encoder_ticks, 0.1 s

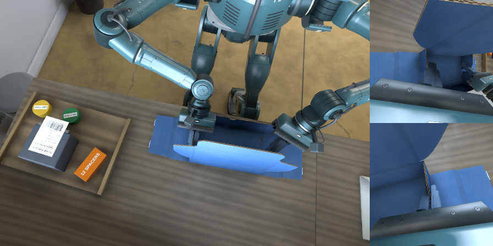R joints 97 34 -109 113 -133 70 -89, 526 -106 22, 64 1 -76, 1 -100 0, 2. L joints 104 51 -103 113 81 -48 61, 519 122 94, 48 -42 -77, -21 -91 36, 0. Torso joints 243. Base. Camera 758 -103 828, -35 -5 -93, -19 98 2
3153,2433,805,3338,539,2844,1040,2,3226,2628,871,3328,2964,1505,2742,0,243,0,0,2048

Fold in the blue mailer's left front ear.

3141,2433,794,3343,506,2840,1054,0,3241,2685,887,3386,3051,1444,2720,0,243,0,0,2048
